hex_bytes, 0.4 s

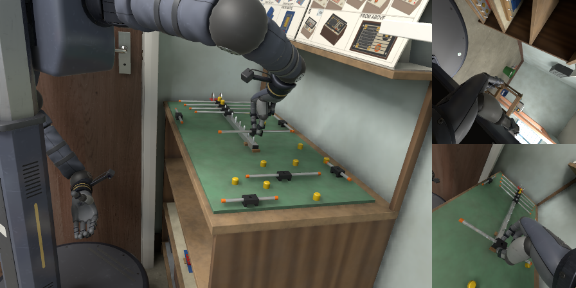R 147 332 938, -1 100 0, -28 0 96, 8, tips 16 31 124, 16 63 125, 7 45 63, -10 43 56, -22 41 51. L -332 596 841, 7 -48 -87, -47 -79 40, 96, tips 15 12 123, 21 -106 124, 4 -106 125, -13 -107 122, -28 -104 102. Base. Camera 1217, 3 38 92, 100 -9 0

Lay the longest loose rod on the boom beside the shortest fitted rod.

7B7CA780C80F807815FFF800800800800800800800800800800800800800800800800800800800800800000800800800800800800800800800800800800800800800800800800
